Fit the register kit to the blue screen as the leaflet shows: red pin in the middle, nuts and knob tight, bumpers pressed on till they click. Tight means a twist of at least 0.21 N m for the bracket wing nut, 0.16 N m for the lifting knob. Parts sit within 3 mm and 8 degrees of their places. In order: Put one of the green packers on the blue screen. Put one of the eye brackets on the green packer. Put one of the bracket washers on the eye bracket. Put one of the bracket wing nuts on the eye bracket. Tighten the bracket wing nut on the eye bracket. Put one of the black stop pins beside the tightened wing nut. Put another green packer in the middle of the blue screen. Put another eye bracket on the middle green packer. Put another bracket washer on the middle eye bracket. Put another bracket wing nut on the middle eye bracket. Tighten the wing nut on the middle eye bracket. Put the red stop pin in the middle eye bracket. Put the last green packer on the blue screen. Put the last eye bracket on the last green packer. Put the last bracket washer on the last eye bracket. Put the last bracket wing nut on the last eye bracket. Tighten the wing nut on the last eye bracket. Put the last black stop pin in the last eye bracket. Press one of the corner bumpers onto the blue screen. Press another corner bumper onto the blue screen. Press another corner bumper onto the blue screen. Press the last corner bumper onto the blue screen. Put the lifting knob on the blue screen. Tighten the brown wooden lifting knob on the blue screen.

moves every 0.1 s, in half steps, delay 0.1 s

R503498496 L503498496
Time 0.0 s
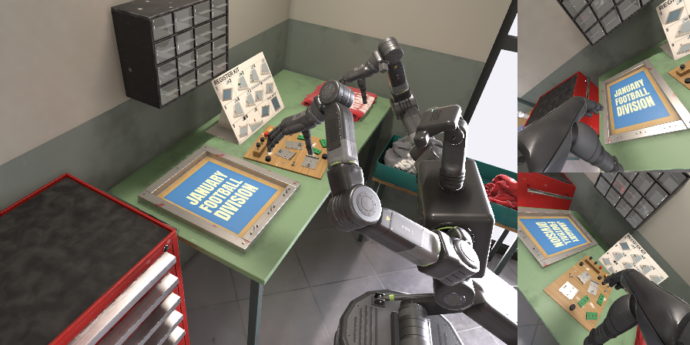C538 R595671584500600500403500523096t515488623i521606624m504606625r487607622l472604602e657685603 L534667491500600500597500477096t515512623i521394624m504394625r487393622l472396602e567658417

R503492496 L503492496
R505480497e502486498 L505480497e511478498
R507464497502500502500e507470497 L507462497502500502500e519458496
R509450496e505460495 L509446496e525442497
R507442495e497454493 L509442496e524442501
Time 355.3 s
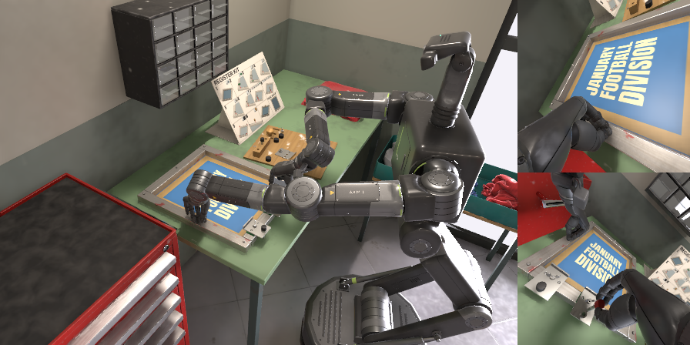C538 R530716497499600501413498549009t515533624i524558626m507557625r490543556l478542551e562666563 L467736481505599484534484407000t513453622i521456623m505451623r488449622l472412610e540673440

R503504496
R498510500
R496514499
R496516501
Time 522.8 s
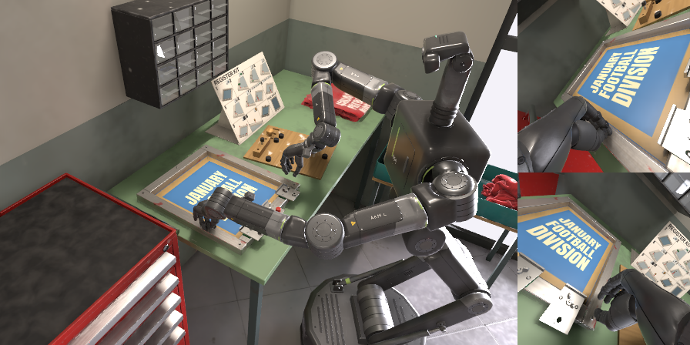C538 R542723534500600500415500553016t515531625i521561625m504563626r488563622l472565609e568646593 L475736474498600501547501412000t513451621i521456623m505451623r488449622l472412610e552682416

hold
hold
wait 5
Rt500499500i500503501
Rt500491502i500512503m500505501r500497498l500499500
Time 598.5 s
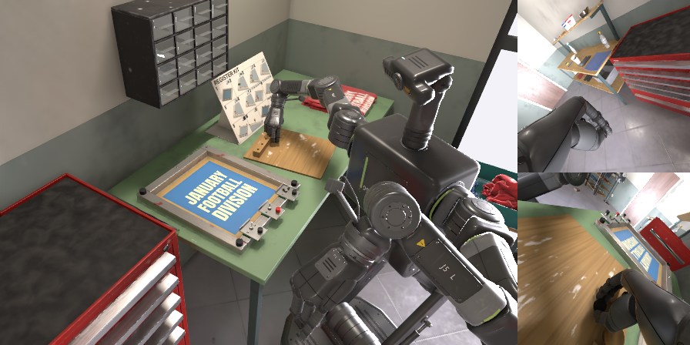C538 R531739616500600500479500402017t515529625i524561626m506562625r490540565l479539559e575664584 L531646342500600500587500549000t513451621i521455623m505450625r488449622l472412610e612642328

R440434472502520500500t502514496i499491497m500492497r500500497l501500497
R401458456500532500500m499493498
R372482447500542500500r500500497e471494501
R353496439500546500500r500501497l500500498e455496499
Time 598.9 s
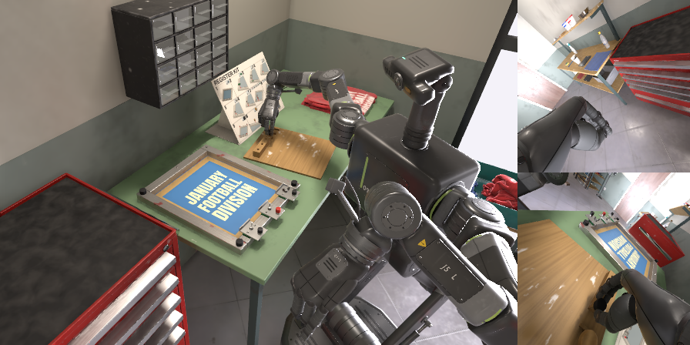C538 R522728612500600500468500405016t515530624i525560625m506561625r490540561l479539555e577658585 L531646341500600500587500549000t513451621i521455623m505450625r488449622l472412610e612642328

R351498438500548502500e449494498
R353498437500548502500
R357496440500548502500r499501498l500501498
R363496441502546502500
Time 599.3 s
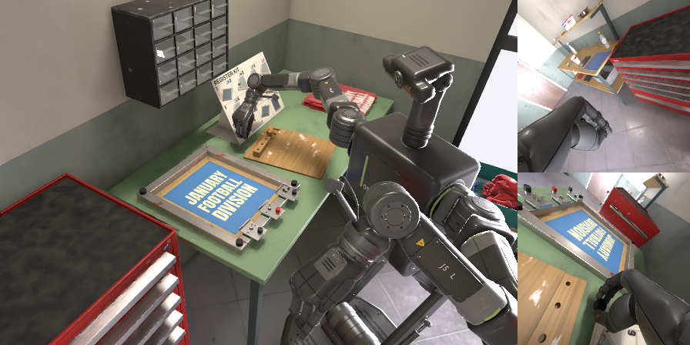C538 R494728600501600500441500419016t515529624i525560625m505560625r491540558l479539553e567657584 L531646342500600500587500549000t513451621i521455623m505450625r488449622l472412610e612641328

R376498447502542502500
R397498455502534502500r500502499l500501499
R421500468502526500500
R449506480502518500500
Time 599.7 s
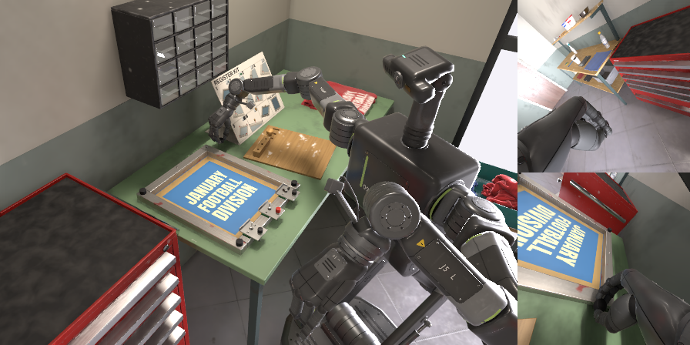C538 R470728590500600500421500438016t515529624i525560625m505560625r490541556l479541551e555656582 L531646342500600500587500549000t513451621i521455623m505450625r488449622l472412610e612641328

R470512488
R489510494500504502500
hold
hold
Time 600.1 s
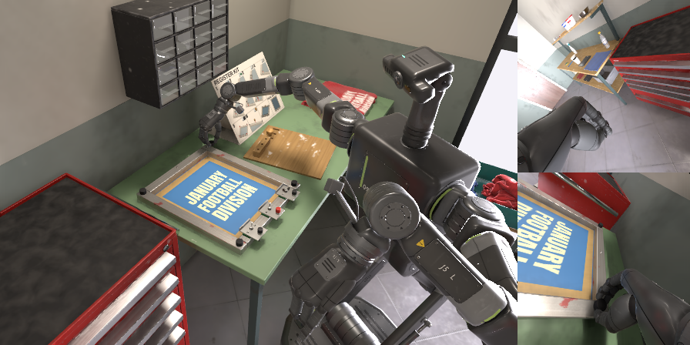C538 R462730587500600500417500445016t515529624i525560625m505560625r490543556l478541551e550657580 L530646342500600500587500549000t513451621i521455623m505450625r488449622l472412610e612641328

hold
hold
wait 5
R489498506
R479500514
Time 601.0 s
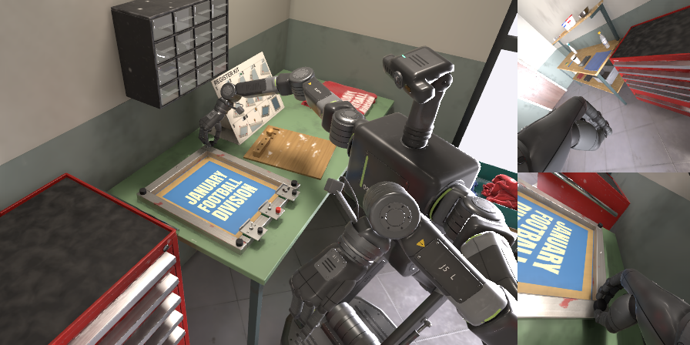C538 R462730588500600500416500445016t515529624i525560625m505560625r490543556l478541551e550657581 L531646342500600500587500549000t513451621i521455623m505450625r488449622l472412610e612641328

R473504515
R477506514
R484510509m500493497l500501500
R491510506
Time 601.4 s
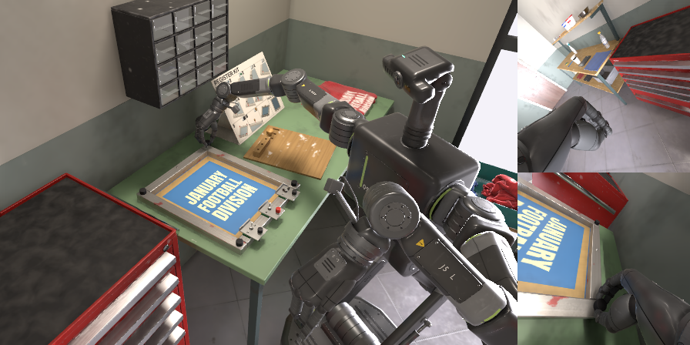C538 R457731591500600500416500445016t515529624i525560625m505560625r490543556l478541551e543658578 L530646342500600500587500549000t513451621i521455623m505450625r488449622l472412610e612641328

R495508503
R498504500502500500500
hold
hold
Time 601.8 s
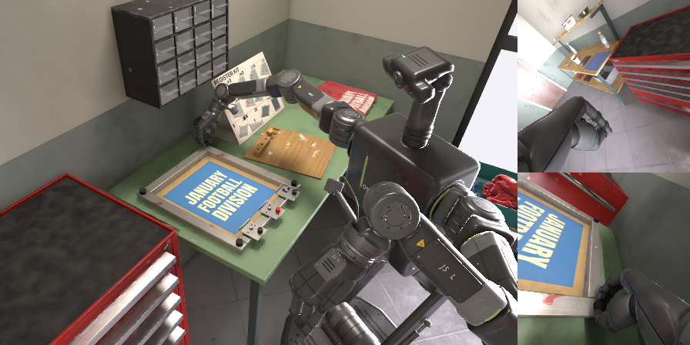C538 R456733592500600500416500445016t515529624i525560625m506560625r490543556l478542551e540658576 L530646342500600500587500549000t513451621i521455623m505450625r488449622l472412610e612641328

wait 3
R502498498
hold
hold
R502500498
R502502498
R502504498
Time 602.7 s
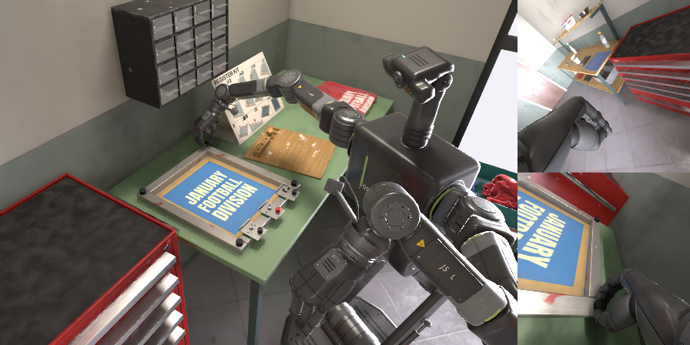C538 R457734592500600500416500445016t515529624i525560625m506560625r490543556l478542551e540658576 L530646342500600500587500549000t513451621i521455623m505450625r488449622l472412610e612641328

R500504498
hold
hold
hold
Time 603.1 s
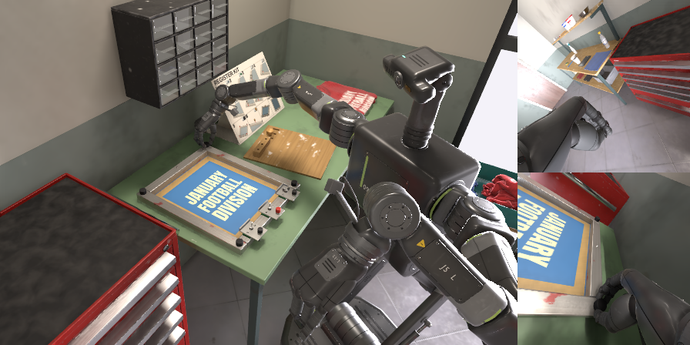C538 R457734592500600500416500445016t515529624i525560625m506560625r490543556l478542551e539658576 L531646341500600500587500549000t513451621i521455623m505450625r488449622l472412610e612641328

R502496498
R502490498
R502490498
R501492496
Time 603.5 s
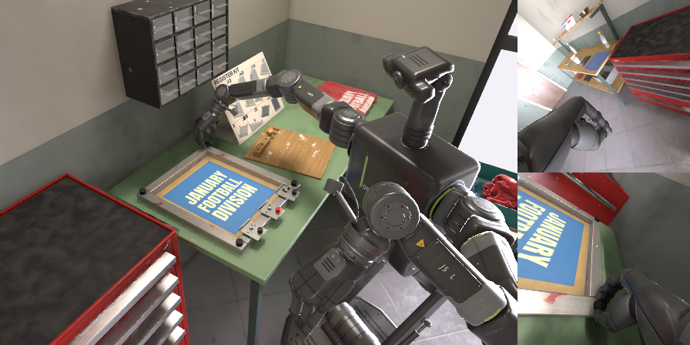C538 R457734592500600500416500445016t515529624i525560625m506560625r490543556l478542551e540658576 L530646342500600500587500549000t513451621i521455623m505450625r488449622l472412610e612641328

R501498496
R501500496
R501504496
R502504498
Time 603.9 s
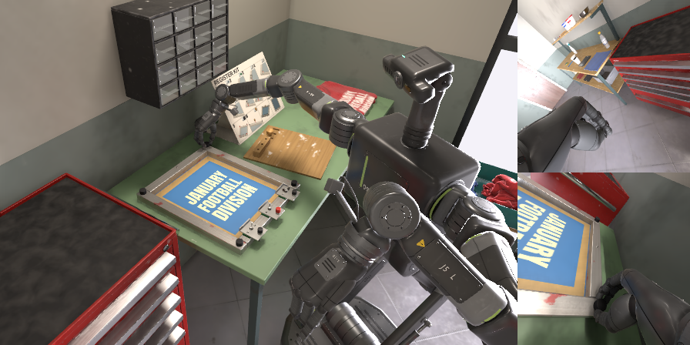C538 R457734591500600500416500445016t515529624i525559625m506560625r490543556l478542551e540658576 L530646342500600500587500549000t513451621i521455623m505450625r488449622l472412610e612641328

R502504498t502513497i497492497m500492496
hold
hold
hold
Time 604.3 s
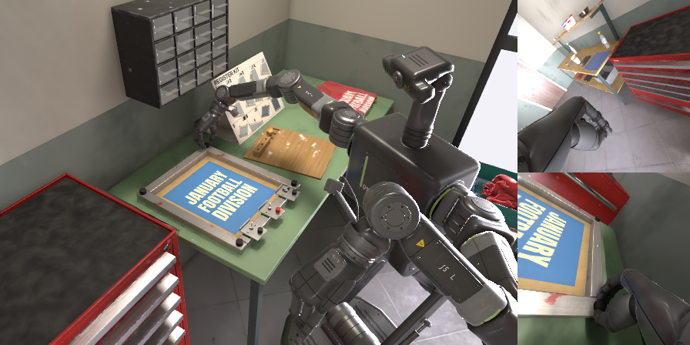C538 R457735591500600500416500445016t515529625i523559625m506560625r490543556l478542551e540658576 L530646342500600500587500549000t513451621i521455623m505450625r488449622l472412610e612641328

R502500498
R502504498
R502506498
R502506498t502514496i499492498m500494497
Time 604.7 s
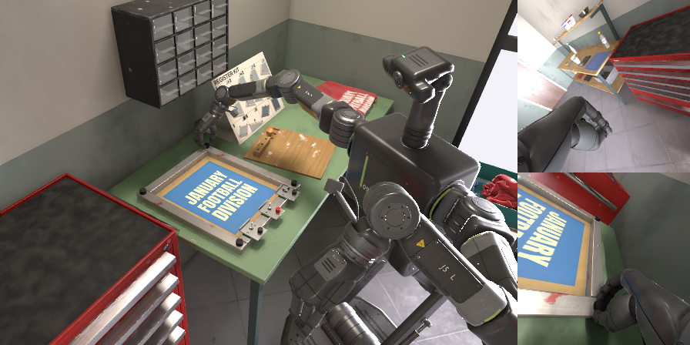C538 R457735591500600500416500445016t515529625i523559625m506559624r490543556l478542551e539658576 L530646341500600500587500549000t513451621i521455623m505450625r488449622l472412610e612641328

hold
hold
hold
R502500498
R502496498
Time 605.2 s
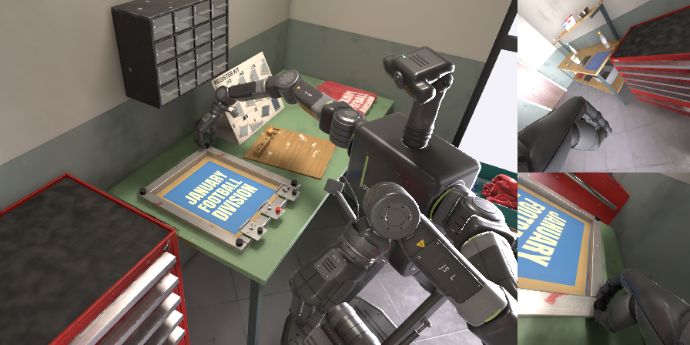C538 R457736591500600500416500445016t515529624i524560626m506560624r490543556l478542551e539658576 L531646342500600500587500549000t513451621i521455623m505450625r488449622l472412610e612641328

R502494498
R502492498
Rt501514496
hold
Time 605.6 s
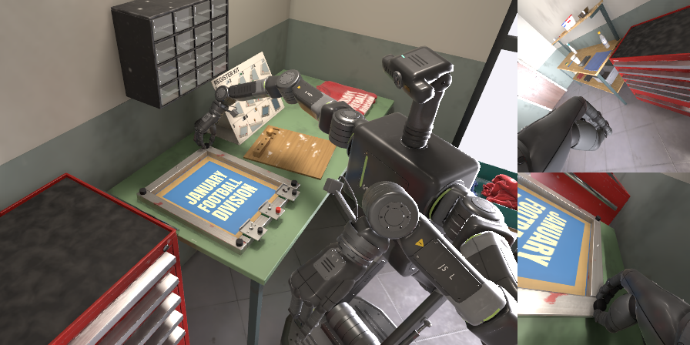C538 R457735591500600500416500445016t516529624i524560626m506560625r490543556l478542551e539658576 L530646342500600500587500549000t513451621i521455623m505450625r488449622l472412610e612641328

hold
Rt500507499i499496499m500497499
Rt501500500i500501500m500499500
Rt500499500m500501500
Rt500499500i500502500m500502500
Rt500498500i500502500m500502500
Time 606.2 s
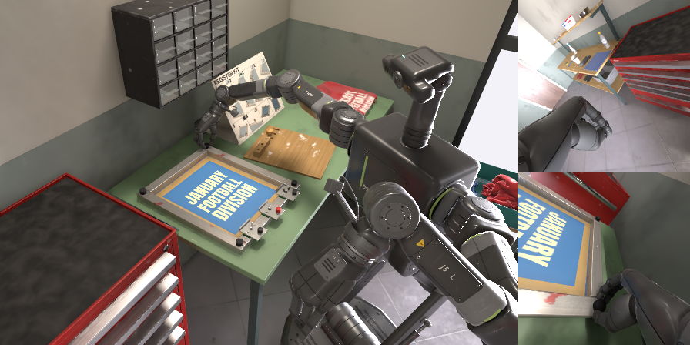C538 R457735591500600500416500445019t516527625i524561626m506561625r490543556l478542551e540658576 L530646342500600500587500549000t513451621i521455623m505450625r488449622l472412610e612641328

Rt500497500i500503500m500503500
Rt500495500i500508500m500506500r500500503l501498502
Rt500498499i500507499r500499504l500499503
Rr500497505l501498506
Rm501502500r500498505l500499504
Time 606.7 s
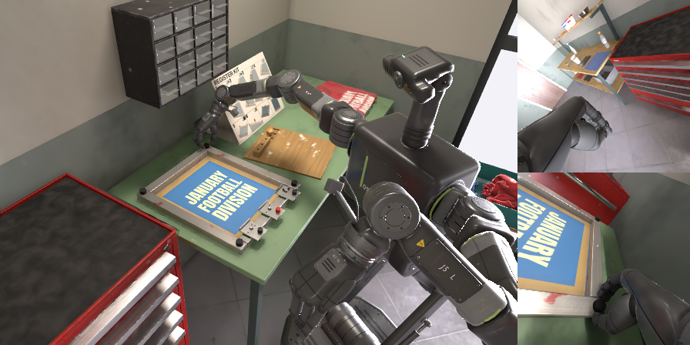C538 R457735591500600500416500445029t515523625i524568626m506567625r490542558l478541553e540658576 L530646342500600500587500549000t513451621i521455623m505450625r488449622l472412610e612641328

R501494496r500500504
R500492498r500501503l500500502
R502488498i500499500r500500502
R502484500r500500502
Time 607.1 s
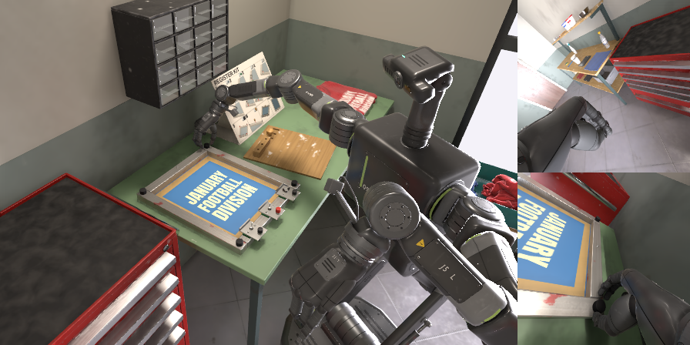C538 R457734591500600500416500445030t516524624i524570625m507569625r490541564l478540557e540658576 L530646342500600500587500549000t513451621i521455623m505450625r488449622l472412610e612641328

R502480498l501500501
R500476498r500500501
R509480494l500500501
R523488484l500499501
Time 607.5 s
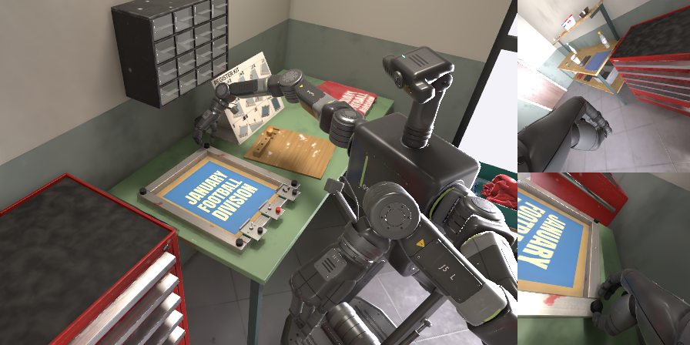C538 R457731591500600500416500445030t516524624i524569625m507569625r490541566l479540559e541658577 L530646342500600500587500549000t513451621i521455623m505450625r488449622l472412610e612641328

R537494479
R539496475
R530496479
R517496487
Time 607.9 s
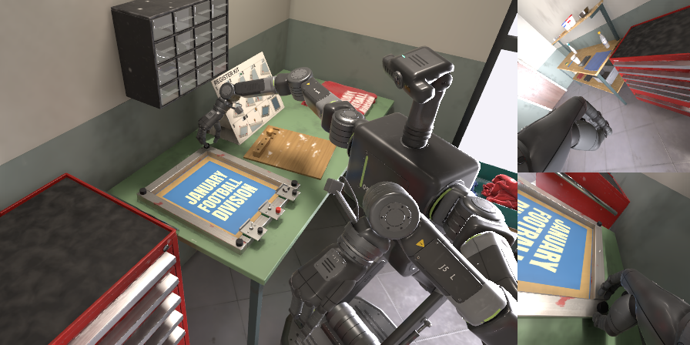C538 R462730588500600501416500445030t516524624i524569625m507569625r490541566l479539560e550657580 L531646342500600500587500549000t513451621i521455623m505450625r488449622l472412610e612641328

hold
hold
hold
hold
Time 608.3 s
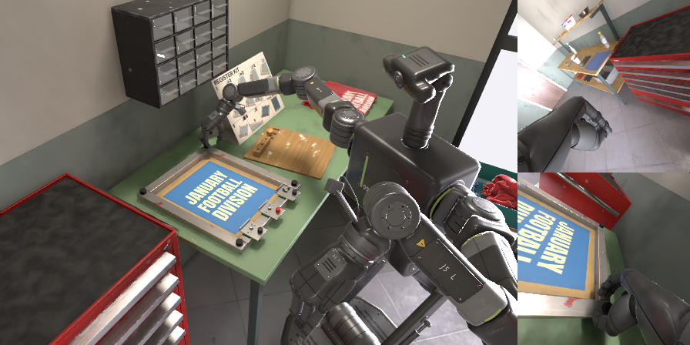C538 R464730587500600500416500445030t516524624i524569625m507569625r490541566l479539560e552656581 L531646342500600500587500549000t513451621i521455623m505450625r488449622l472412610e612641328

hold
R524480505500506500500t499494500i500507500m500507500
R549466511500514500500t499493500
R592464532500526500500
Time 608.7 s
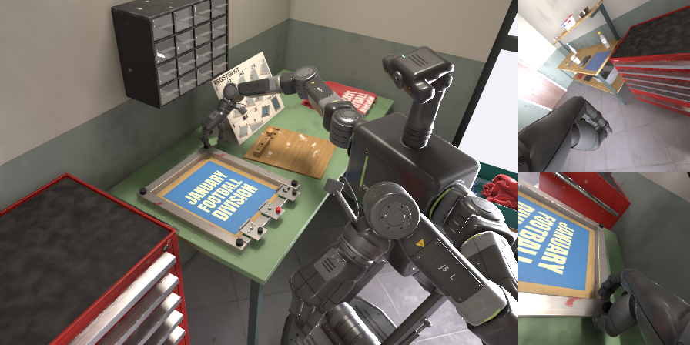C538 R466728587500600500415500447036t515522624i524572625m507573625r490541566l479539560e553656582 L530646342500600500587500549000t513451621i521455623m505450625r488449622l472412610e612641328

R621476548500536500500
R640488566500544500500
R639494572498546500500
R634498577498546500500
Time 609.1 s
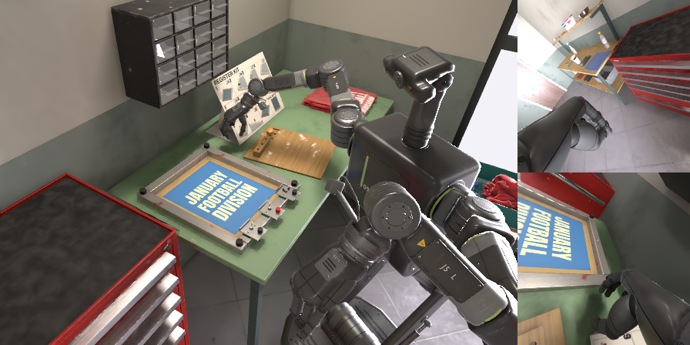C538 R489724598500600501405500469044t515517624i524576625m507576625r490541566l479539560e577650585 L531646342500600500587500549000t513451621i521455623m505450625r488449622l472412610e612641328

R627498582500546500500
R618498586500546500500
R604498585500544498500e561482481
R583498577500540498500
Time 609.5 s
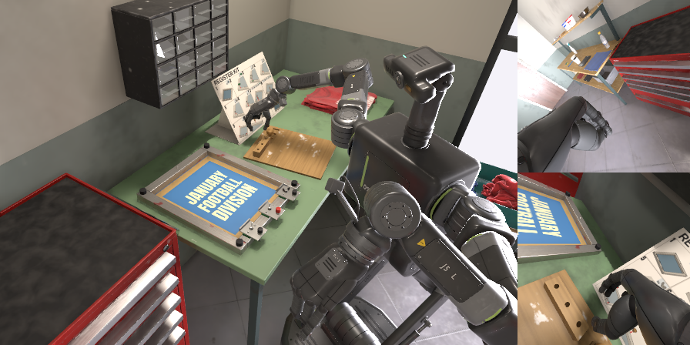C538 R513724614499600500400499500044t515517624i524576625m507576625r490541566l479539560e598646582 L531646342500600500587500549000t513451621i521455623m505450625r488449622l472412610e612641328

R565500566500532498500
R540506546500522500500
R521512529500512500500
hold
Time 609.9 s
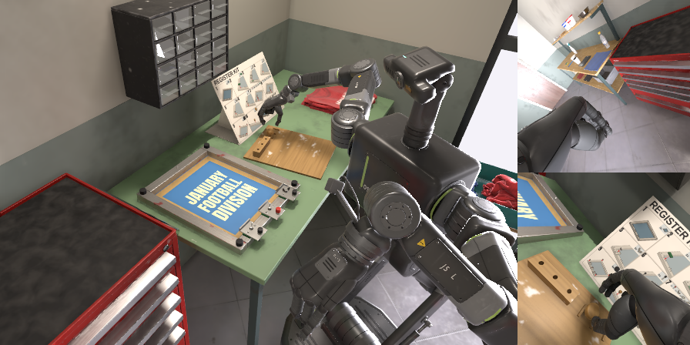C538 R525725626500600500402500519044t515517624i524576625m507576625r490541566l479539560e604645580 L531646342500600500587500549000t513451621i521455623m505450625r488449622l472412610e612641328

R502502502
hold
hold
R498498498502502500500
R498498498
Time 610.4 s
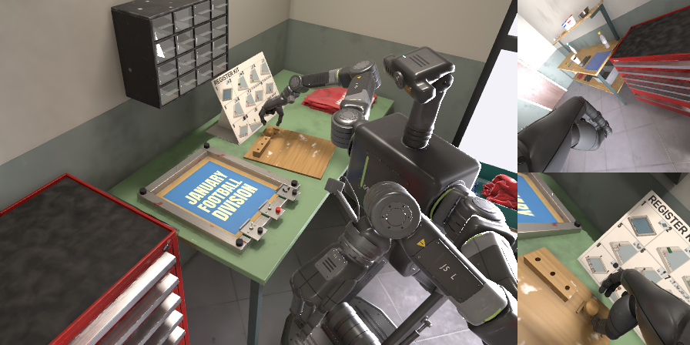C538 R525726627500600500402500520044t515517624i524576625m507576625r490541566l479539560e604646580 L531646342500600500587500549000t513451621i521455623m505450625r488449622l472412610e612641328

hold
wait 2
R496518499
R494538501
R494546499
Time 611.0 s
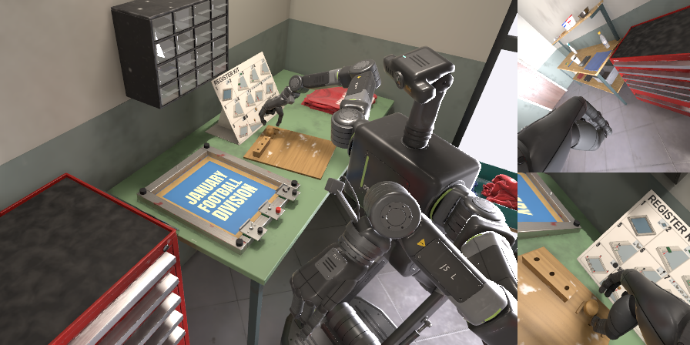C538 R525727627500600500402500521044t515517624i524576625m507576625r490541566l479539560e604647580 L531646342500600500587500549000t513451621i521455623m505450625r488449622l472412610e612641328

R498536500
R500524498
R500516498
R499510496
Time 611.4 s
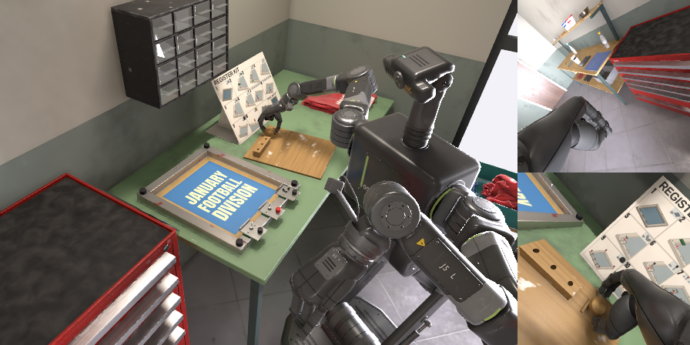C538 R525735627500600500402500521044t515517624i524576625m507576625r490541566l479539560e602652581 L531646342500600500587500549000t513451621i521455623m505450625r488449622l472412610e612641328

R498506498
hold
hold
hold
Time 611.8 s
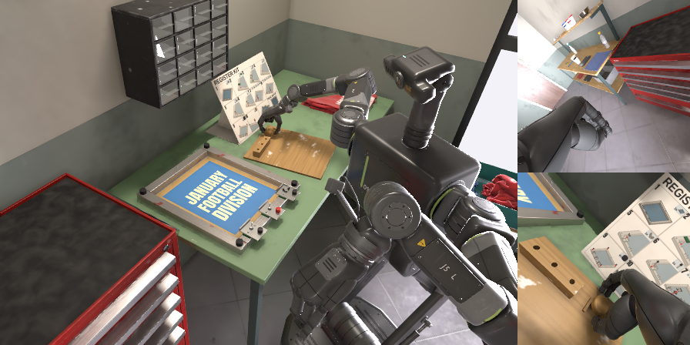C538 R524737627500600500402500521044t515517624i524576625m507576625r490541566l479539560e602654581 L531646342500600500587500549000t513451621i521455623m505450625r488449622l472412610e612641328

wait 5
Rt500505500i500495500m500495500
hold
Rm500495500
R499498496t500504500i500496500m500495500
Ri500496500m500495500
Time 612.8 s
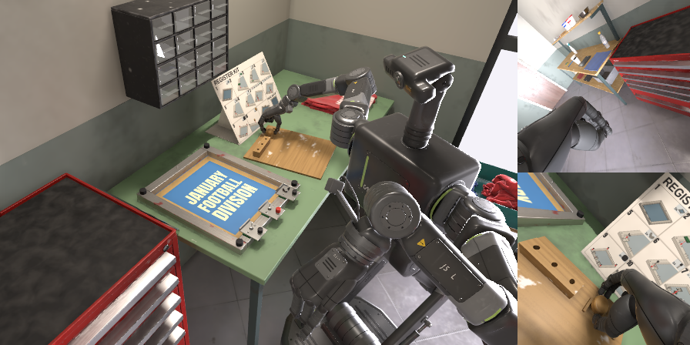C538 R524737627500600500402500521035t515522624i524571625m507571625r490541566l479539560e602654581 L531646342500600500587500549000t513451621i521455623m505450625r488449622l472412610e612641328

Ri500496500m500495500
Rt500503500i500496500m500495500
Rt500499500i499500500m500499500
Rt501504499i499499499m500499499
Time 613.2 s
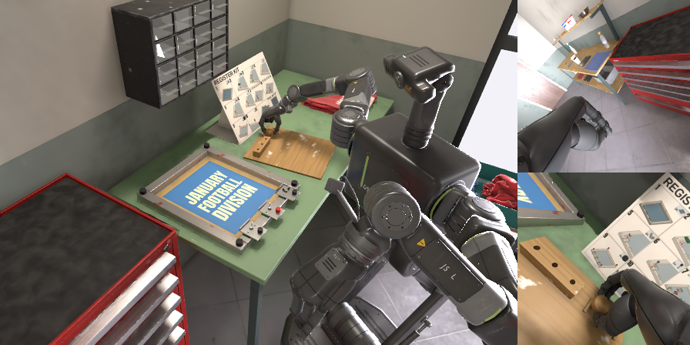C538 R524737627500600500402500521029t515523624i524567625m507566626r490541566l479539560e602654581 L531646342500600500587500549000t513451621i521455623m505450625r488449622l472412610e612641328

Rt501509498i499497499m499497498r500500497l501501498
Rt501512498i500496499m499496498
Rr500500497l501501497
Ri499495499m500495499r500500497l501500497
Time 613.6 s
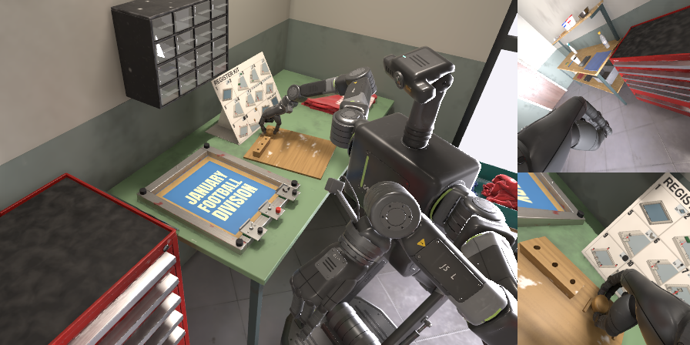C538 R524737627500600500402500521027t515525624i524568625m506566625r490541563l479540558e602654581 L531646342500600500587500549000t513451621i521455623m505450625r488449622l472412610e612641328

Ri499494499r500500497
Rr500500497l500500498
Rr500500497l500500498
hold
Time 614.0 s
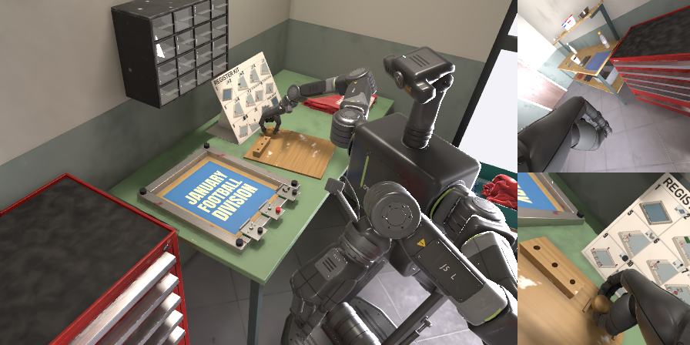C538 R524737627500600500402500521026t515525624i524567625m506566625r490541560l479540555e602654581 L531646342500600500587500549000t513451621i521455623m505450625r488449622l472412610e612641328

R498494498t500510498r500501497l500501498
R497474495
R492450490500496500500e500464498
R472436466500486500500r499501499l500501499
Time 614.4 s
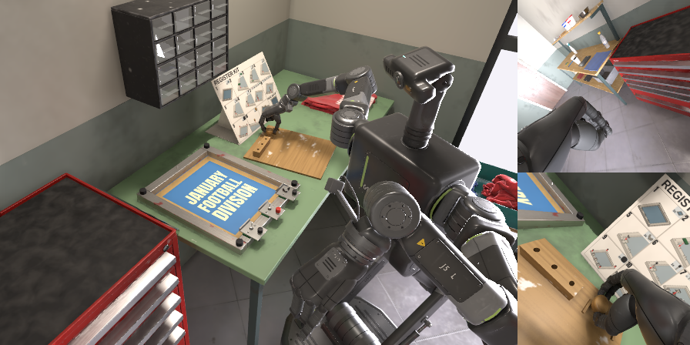C538 R524735627500600500402500521026t515525624i524567625m506566625r490541557l479541552e602653581 L531646342500600500587500549000t513451621i521455623m505450625r488449622l472412610e612641328

R447438435500474500500
R424458408500464498500
R412480395500458498500
R406496388498456500500e444500514
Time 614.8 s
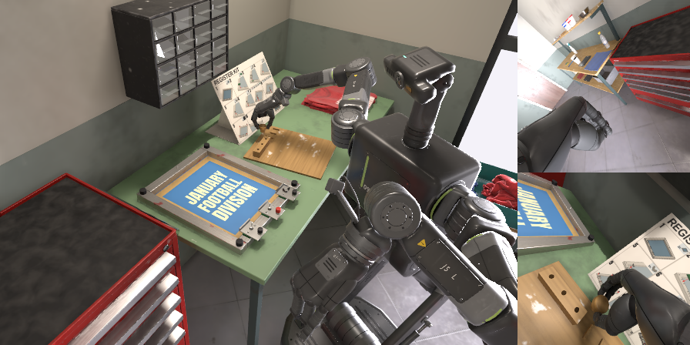C538 R514725614500600501400500503026t515525624i524567625m506566625r490542557l478541552e600645581 L531646342500600500587500549000t513451621i521455623m505450625r488449622l472412610e612641328

R404500388498454500500e436504514
R406498388500454500500e430508513
R406496388500454500500e427512510
R408496386500456502500e415516508
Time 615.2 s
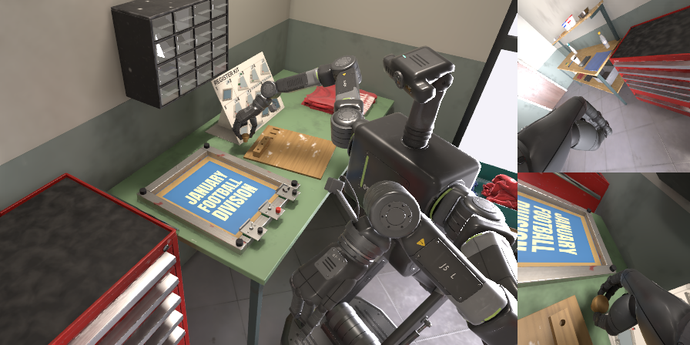C538 R495725593500600500404501473026t515525624i524567625m506566625r490542557l478541552e587645584 L531646342500600500587500549000t513451621i521455623m505450625r488449622l472412610e612641328

R404496384500456502500
R406498388500456500500
R406498388500454500500
R406498388500454500500
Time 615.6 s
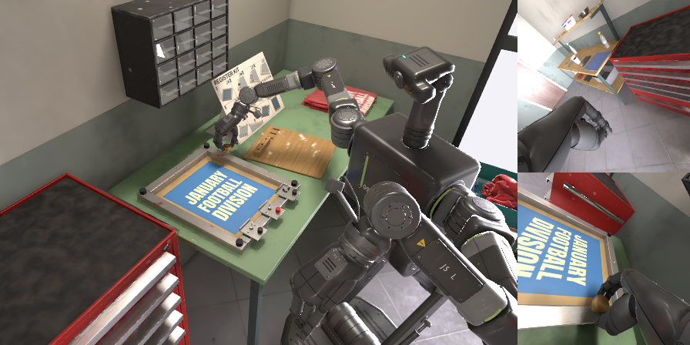C538 R477725572500600500416500446026t515525624i524567625m506566625r490542557l478541552e570648584 L531646342500600500587500549000t513451621i521455623m505450625r488449622l472412610e612641328

R408498388500456502500
R414498396500460502500
R426496408500464502500
R441496425500470500500
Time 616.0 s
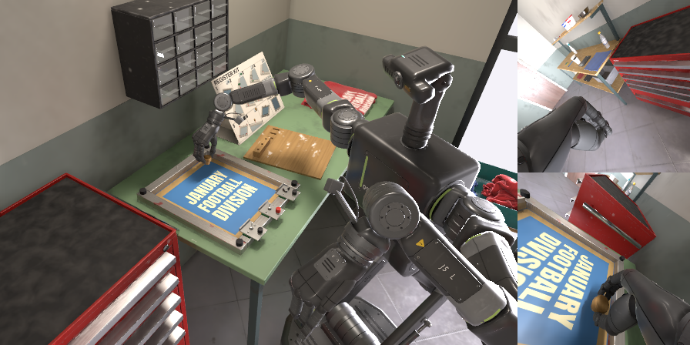C538 R460725551500600500435500424026t515525624i524567625m506566625r490542557l478541552e549653580 L530646342500600500587500549000t513451621i521455623m505450625r488449622l472412610e612641328

R454498442500478500500t499510498r500501499l500500499
R472504464500486500500
R485510481
R495510493
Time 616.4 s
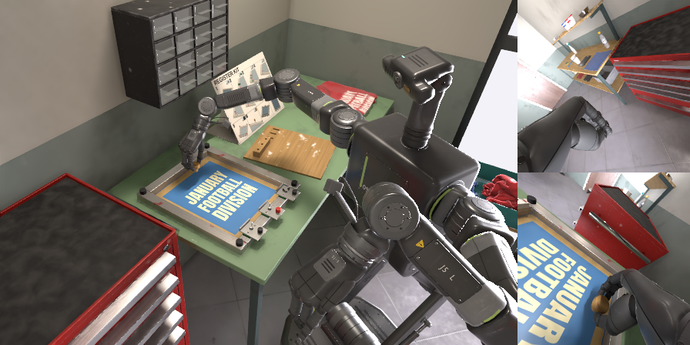C538 R452726541500600500446500416026t513525624i524567625m506566625r490543556l478542551e536656574 L530646341500600500587500549000t513451621i521455623m505450625r488449622l472412610e612641328

hold
hold
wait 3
R504498501
R504498501500498500500t502510498
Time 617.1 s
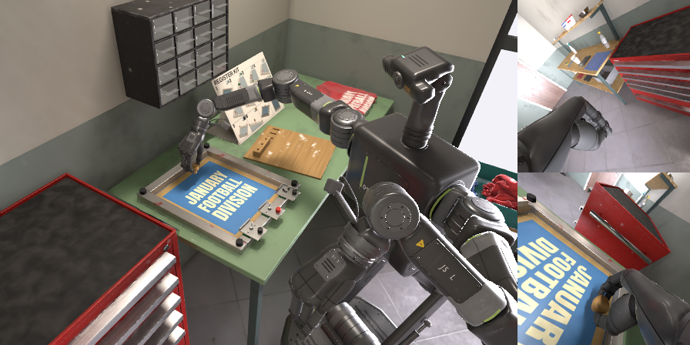C538 R451727541500600500446500416026t513525624i524567625m506566625r490543556l478541551e534656573 L530646341500600500587500549000t513451621i521455623m505450625r488449622l472412610e612641328

hold
hold
hold
hold
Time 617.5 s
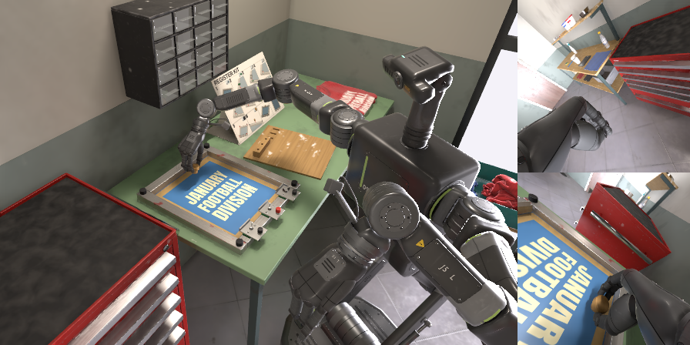C538 R451727541500600500447500415026t514525624i524567625m506566625r490543556l478541551e534656573 L530646341500600500587500549000t513451621i521455623m505450625r488449622l472412610e612641328

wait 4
R486496509
R470496519
R459498525
R459500525
